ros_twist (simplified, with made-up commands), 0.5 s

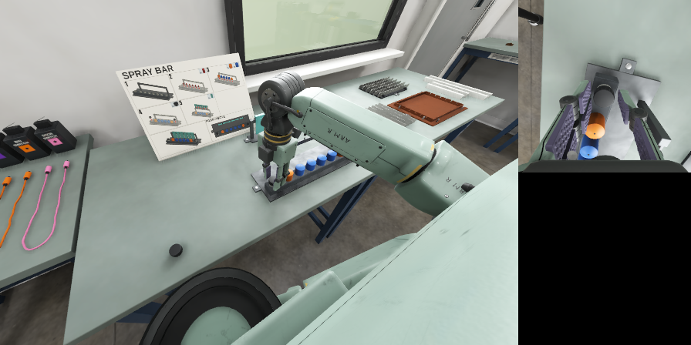R 488 -241 64, 0 0 -100, 97 23 0, 37. Base. Camera 224 -39 454, 58 -34 -74, -50 -87 0

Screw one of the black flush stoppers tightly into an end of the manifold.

twist: {linear: {x: -0.001, y: 0.001, z: 0.000}, angular: {x: 0.00, y: 0.00, z: 2.19}}
gripper: {position: 0.037}
cmd_vel: {linear: {x: 0.000, y: 0.000}, angular: {z: 0.000}}
